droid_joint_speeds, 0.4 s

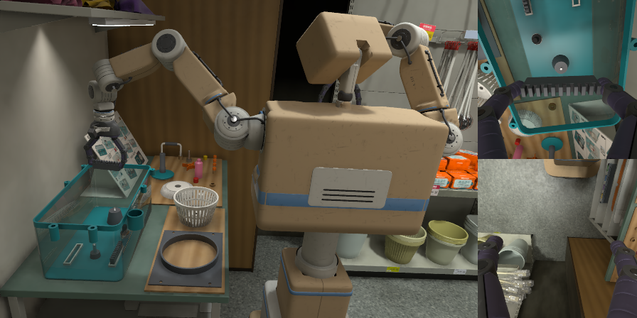R joints 155 -11 -143 66 -68 83 60, 389 -120 475, 0 0 -100, 0 100 0, 126, tips 0 -74 146, 0 74 147. L joints 141 32 106 86 44 44 42, 222 674 257, 0 0 -100, 14 99 0, 84, tips 0 55 146, 0 -46 146. Torso joints 523. Base. Camera -833 326 711, 93 -7 -37, -5 -100 7

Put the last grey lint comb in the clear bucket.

[0.00, 0.00, 0.00, 0.00, 0.00, 0.00, 0.00, 0.00, 0.000, 0.000, 0.000, 0.000, 0.000, 0.000, 0.01, 0.36, 0.06, 0.04, -0.33, -0.21, 0.67, 0.45, 0.000, 0.000, 0.000, 0.000, 0.000, 0.000, 0.000, 0.001, 0.000, 0.000]
